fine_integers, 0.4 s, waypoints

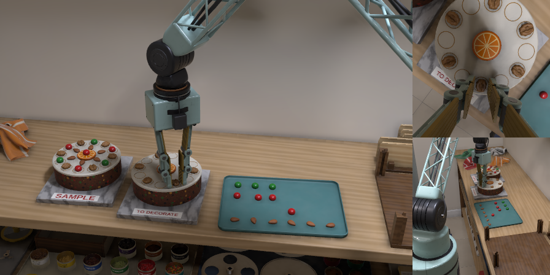R 414 751 99, 0 0 -100, 49 -87 0, 27. Camera -780 504 883, 87 12 -48, 13 -99 0
41406,75073,9889,30347,7991,11,2717

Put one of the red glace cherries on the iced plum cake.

42054,73370,12617,30350,7991,17,3117
